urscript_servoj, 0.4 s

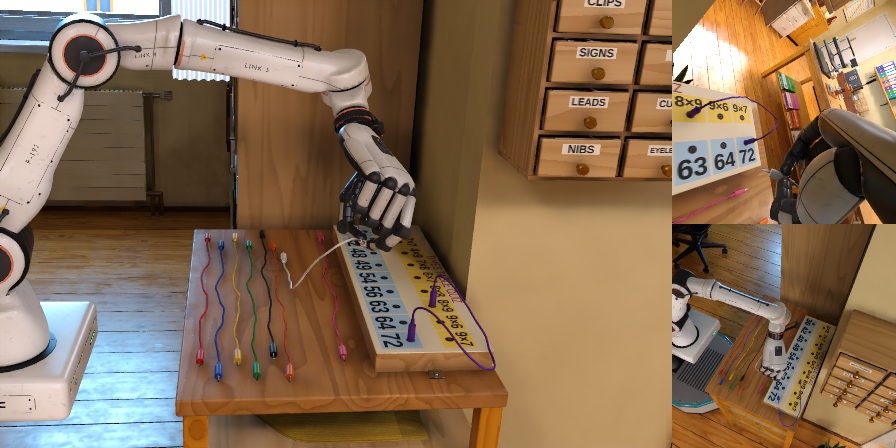R joints -9 20 81 -72 94 30, 650 -64 949, -30 -26 -92, 66 -75 0, 0, tips 23 54 154, 26 78 156, 9 64 89, -15 61 80, -31 59 72. Torso joints 332. Base. Camera 454 -1249 1438, 12 93 -35, 99 -11 5
servoj([-0.1574, 0.3562, 1.4103, -1.2541, 1.6444, 0.5318])
rq_move(255)
set_thumb([0.023, 0.054, 0.154])
set_index([0.026, 0.078, 0.156])
set_middle([0.009, 0.064, 0.089])
set_ring([-0.015, 0.061, 0.080])
set_little([-0.031, 0.059, 0.072])
set_torso([0.332])
set_base([0.000, 0.000, 0.0000])

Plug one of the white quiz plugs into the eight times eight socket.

servoj([-0.2010, 0.2927, 1.5358, -1.2069, 1.2754, 0.3230])
rq_move(254)
set_thumb([0.026, 0.067, 0.148])
set_index([0.029, 0.066, 0.149])
set_middle([0.010, 0.064, 0.089])
set_ring([-0.015, 0.061, 0.079])
set_little([-0.030, 0.059, 0.072])
